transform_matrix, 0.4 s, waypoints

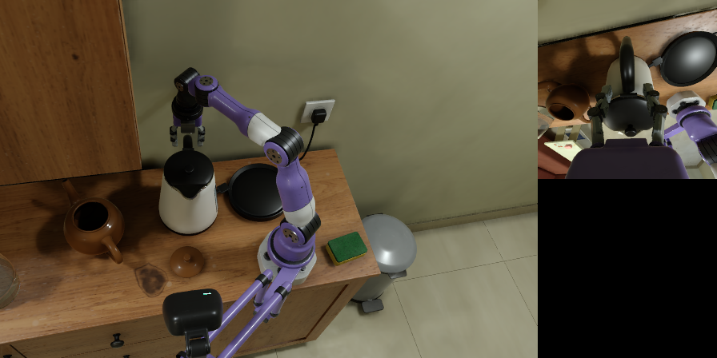R 342 -32 213, 0 0 -100, -79 -62 0, 48. Camera -89 544 1165, 18 -53 -83, -84 -52 14
matrix: 0.616 -0.788 -0.001 0.342 -0.788 -0.616 0.003 -0.032 -0.004 -0.001 -1.000 0.213; gripper: 0.048

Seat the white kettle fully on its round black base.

matrix: 0.615 -0.788 0.001 0.338 -0.788 -0.615 0.001 -0.027 -0.001 -0.001 -1.000 0.145
